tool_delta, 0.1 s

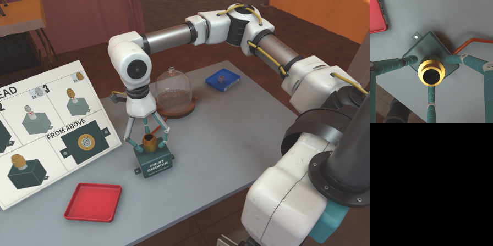R -135 566 477, 0 100 0, 71 0 70, 58, tips 0 -35 200, 31 18 200, -31 18 200. Base. Camera 688, -3 71 70, 100 4 0

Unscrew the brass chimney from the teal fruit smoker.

R500500500500500575499t500500500i500500500m500500500 B500500500
